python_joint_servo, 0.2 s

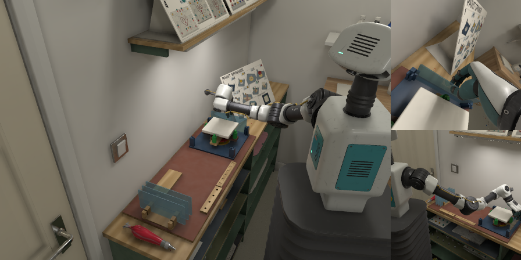R joints 19 51 59 6 -88 88, 329 -740 119, -4 -5 -100, -35 -93 6, 0, tips 15 39 124, 24 53 125, 6 53 125, -10 42 56, -22 42 51. Torso joints 443. Base. Camera 331 759 970, 10 -84 -54, -99 -12 -1
arm.servo_j([0.337, 0.887, 1.031, 0.110, -1.529, 1.539])
arm.gripper.move(0.000)
arm.move_thumb(0.015, 0.039, 0.124)
arm.move_index(0.024, 0.053, 0.125)
arm.move_middle(0.006, 0.053, 0.125)
arm.move_ring(-0.010, 0.042, 0.056)
arm.move_little(-0.022, 0.042, 0.051)
torso.move(0.443)
base.move(0.000, 0.000, 0.000)

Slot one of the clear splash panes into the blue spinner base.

arm.servo_j([0.334, 0.888, 1.029, 0.112, -1.526, 1.540])
arm.move_thumb(0.015, 0.038, 0.124)
arm.move_index(0.024, 0.052, 0.125)
arm.move_middle(0.006, 0.052, 0.125)
arm.move_ring(-0.011, 0.042, 0.056)
arm.move_little(-0.021, 0.041, 0.052)
